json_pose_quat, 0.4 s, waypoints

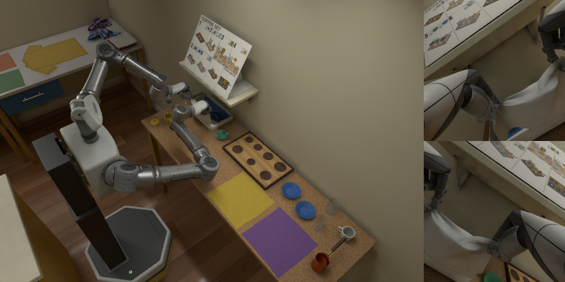R 705 25 164, 51 7 -86, 86 0 51, 0, tips 17 41 134, 18 55 134, 7 49 68, -11 47 60. L 708 198 164, 51 -9 -86, -86 3 -51, 0, tips 17 -41 133, 19 -57 134, 7 -49 67, -11 -46 60. Base. Camera -70 -1057 1360, 40 54 -74, 79 -61 -1
{"right": {"position": [0.705, 0.025, 0.164], "rotation": [0.164, 0.675, 0.687, 0.211], "gripper": 0.000, "thumb": [0.017, 0.041, 0.134], "index": [0.018, 0.055, 0.134], "middle": [0.007, 0.049, 0.068], "ring": [-0.011, 0.047, 0.060]}, "left": {"position": [0.708, 0.198, 0.164], "rotation": [0.160, -0.663, 0.700, -0.212], "gripper": 0.000, "thumb": [0.017, -0.041, 0.133], "index": [0.019, -0.057, 0.134], "middle": [0.007, -0.049, 0.067], "ring": [-0.011, -0.046, 0.060]}, "base": [0.000, 0.000, 0.000]}

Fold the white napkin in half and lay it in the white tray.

{"right": {"position": [0.723, 0.048, 0.164], "rotation": [0.152, 0.682, 0.687, 0.199], "thumb": [0.018, 0.054, 0.129], "index": [0.020, 0.044, 0.130], "middle": [0.007, 0.048, 0.068]}, "left": {"position": [0.730, 0.226, 0.164], "rotation": [0.146, -0.664, 0.705, -0.201], "thumb": [0.018, -0.052, 0.129], "index": [0.020, -0.047, 0.130], "ring": [-0.011, -0.045, 0.061]}, "base": [-0.001, 0.000, 0.000]}
